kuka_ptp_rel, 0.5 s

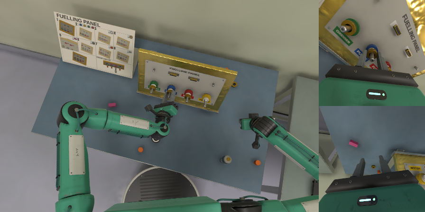R joints -3 81 -22 124 55 -61 43, 447 -443 149, 33 -1 -95, 0 100 -1, 43. L joints 78 10 -121 102 -9 -74 -22, 603 -86 180, 90 -32 -31, -5 -76 64, 31. Torso joints 809. Base. Camera 239 -5 1324, 26 -2 -97, -8 -100 0

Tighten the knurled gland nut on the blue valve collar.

R: PTP_REL {A1 -0.06, A2 0.06, A3 0.01, A4 -0.01, A5 0.01, A6 0.10, A7 0.01}
L: PTP_REL {A1 0.20, A2 -0.11, A3 -0.18, A4 0.01, A5 0.31, A6 0.08, A7 -0.85}
L: GRIP(0.6)
